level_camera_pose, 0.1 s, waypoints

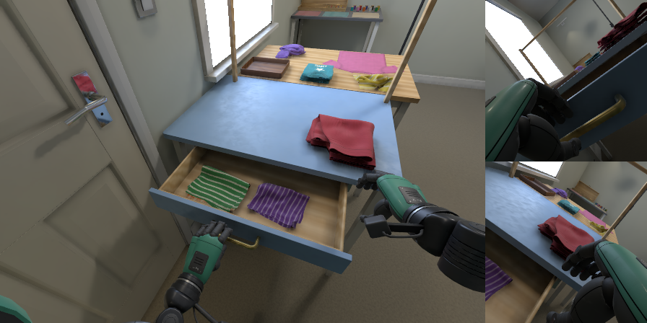R 258 408 285, -9 91 41, 18 -39 91, 60, tips 15 9 124, 21 84 125, 4 84 125, -13 85 121, -27 87 109. L -66 548 267, 26 69 67, -26 72 -64, 28, tips 15 -25 124, 21 -68 125, 4 -68 125, -12 -69 121, -27 -70 110. Base. Head 14 36. Camera 1276, -3 69 72, 100 4 0
R564602321491591541518461591060t500500500i500500500m500500500r500500500l500500500 L483637317526569567474572436028t500500500i500500500m500500500r500500500l500500500 B500500500 E500500

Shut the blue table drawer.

R564602321491591541518461591059m500499500 L484639318526569567474572436028 E498499
